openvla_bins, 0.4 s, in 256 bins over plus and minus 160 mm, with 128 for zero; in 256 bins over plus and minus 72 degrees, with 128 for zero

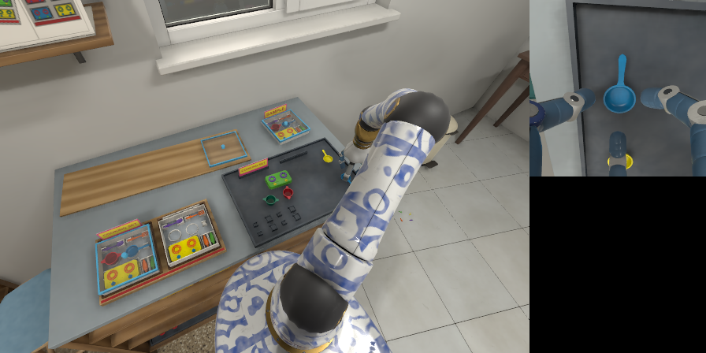R 315 -18 932, 0 61 79, -100 -2 1, 50, tips 0 -33 146, 29 16 146, -28 17 146. Base. Camera 781, 0 -61 -79

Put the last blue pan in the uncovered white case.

127 137 141 129 127 127 90 128 128 128 128 128 128 128 128 128 128 128 128
